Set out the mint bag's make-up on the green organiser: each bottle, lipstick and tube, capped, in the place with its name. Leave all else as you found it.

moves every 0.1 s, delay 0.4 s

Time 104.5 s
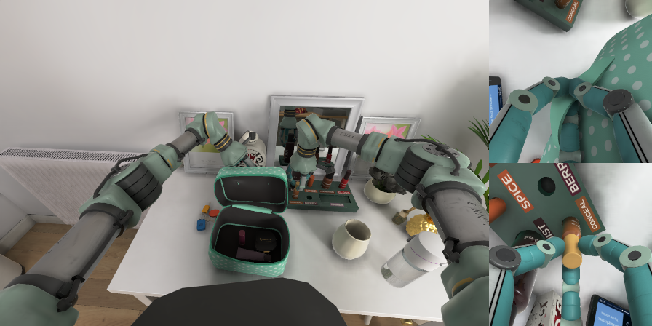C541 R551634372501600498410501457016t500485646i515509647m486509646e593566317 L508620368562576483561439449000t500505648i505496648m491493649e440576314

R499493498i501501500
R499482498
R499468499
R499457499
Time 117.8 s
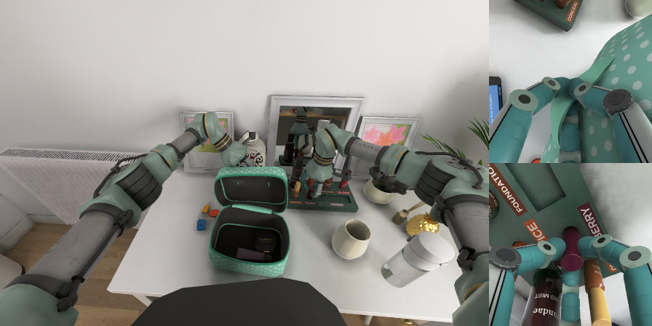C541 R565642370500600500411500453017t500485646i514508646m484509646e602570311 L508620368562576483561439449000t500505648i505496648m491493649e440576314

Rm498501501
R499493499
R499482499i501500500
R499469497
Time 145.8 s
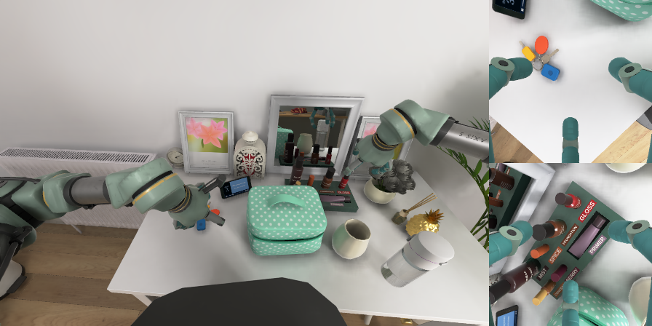C541 R596606367513591540500541409079t500452647i541524647m459524647e629551285 L473612324518591538587503451079t500548647i541476646m459476646e393572299

hold
hold
hold
L499499499
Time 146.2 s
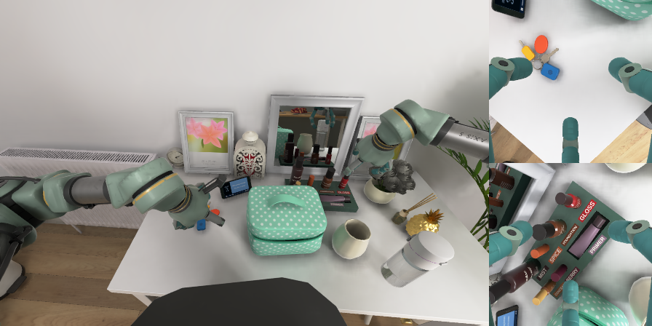C541 R596606367513591540500541409079t500452647i541524647m459524647e629551285 L473612324518591538587503451079t500548647i541476646m459476646e393572299

hold
hold
hold
hold
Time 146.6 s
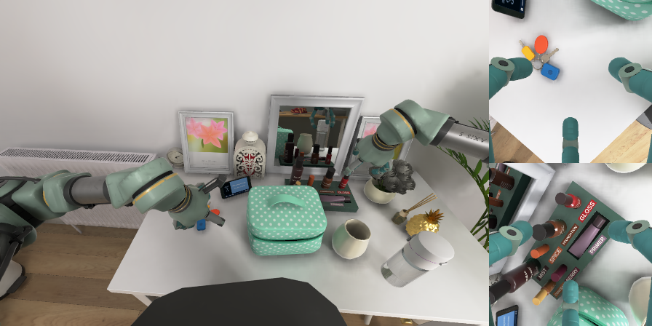C541 R596606367513591540500541409079t500452647i541524647m459524647e629551285 L473612324518591538587503451079t500548647i541476646m459476646e393572299

done
